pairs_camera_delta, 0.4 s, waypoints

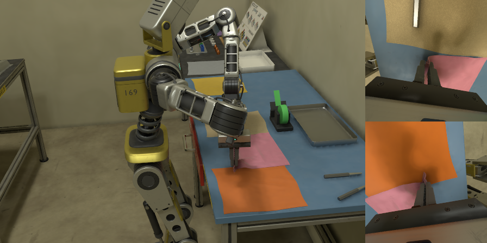R 185 146 1505, 6 90 44, -100 4 6, 2. L 199 51 1694, 6 89 44, 100 -4 -5, 9. Base. Camera 1713, -6 -90 -44

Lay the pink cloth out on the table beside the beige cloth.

R: position x=-5 y=+10 z=-1 rotation rx=-0.1 ry=-0.3 rz=-0.1 grip=-2 | L: position x=-4 y=+10 z=+0 rotation rx=+0.1 ry=-0.2 rz=+0.0 grip=-1 | base forward=+1 left=+0 turn_left=+0.0
